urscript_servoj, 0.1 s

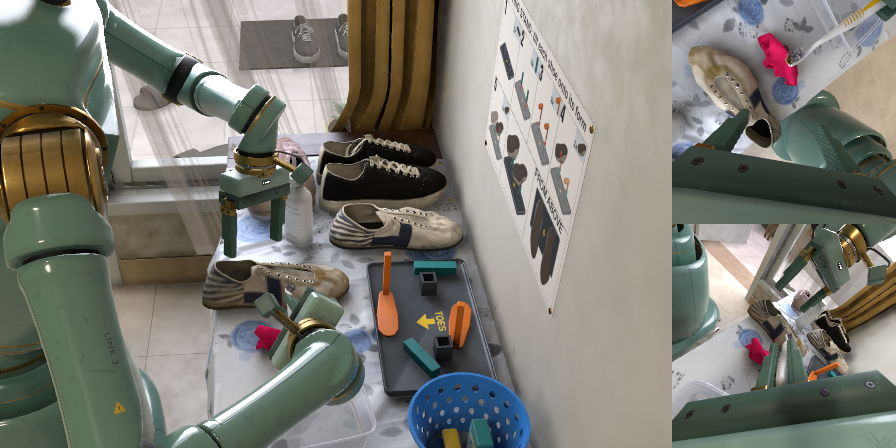R joints 20 53 -27 111 132 -68 -117, 411 -154 175, -3 92 -39, 62 32 72, 10. L joints 59 25 -65 119 97 -116 60, 394 24 160, -14 -27 -95, -82 -50 26, 91. Torso joints 121. Base. Camera 242 -994 1028, 21 74 -63, 96 -28 0
servoj([0.3442, 0.9268, -0.4694, 1.9417, 2.3053, -1.1929, -2.0469]) # right
rq_move(232) # right
servoj([1.0253, 0.4283, -1.1426, 2.0751, 1.6940, -2.0224, 1.0452]) # left
rq_move(44) # left
set_torso([0.121])
set_base([0.000, 0.000, 0.0000])

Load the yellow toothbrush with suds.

servoj([0.3599, 1.0082, -0.4951, 1.9239, 2.3622, -1.1743, -1.8465]) # right
rq_move(255) # right
servoj([1.0629, 0.4389, -1.2188, 2.0473, 1.7325, -2.0530, 1.3096]) # left
set_base([0.000, 0.000, -0.0001])
